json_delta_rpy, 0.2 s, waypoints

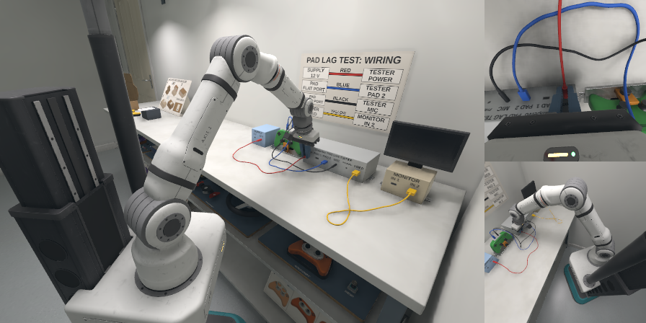R 456 521 49, 20 24 -95, -76 65 0, 9. Base. Camera 299 -367 434, -12 89 -43, 99 12 -2

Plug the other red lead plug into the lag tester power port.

{"arm": {"position": {"x": -0.8, "y": -1.0, "z": -1.4}, "rotation": {"roll": 1.5, "pitch": -1.1, "yaw": 0.0}, "grip": 0.00}, "base": {"forward": -0.1, "left": 0.0, "turn_left": 0.0}}
